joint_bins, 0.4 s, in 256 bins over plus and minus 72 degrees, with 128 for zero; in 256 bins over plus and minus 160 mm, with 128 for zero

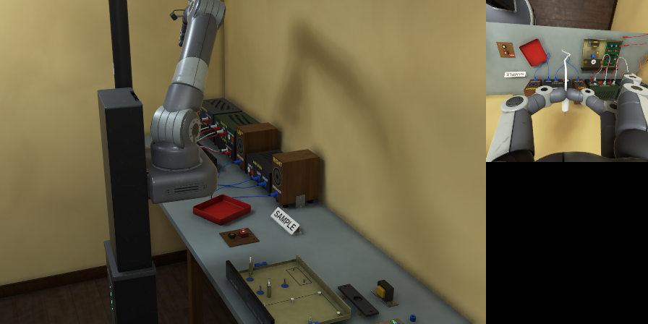R joints -48 38 45 53 -61 110 -47, 284 623 1402, 1 11 -99, -6 99 11, 0, tips 0 -13 158, 30 106 172, 0 8 160, -30 95 176. Torso joints 920. Base. Camera -293 -1682 1860, 29 89 -36, 95 -31 0

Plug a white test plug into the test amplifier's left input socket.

121 134 126 124 126 125 133 0 128 128 128 128 128 128 128 128 128 128 128 128 128 128 128 128
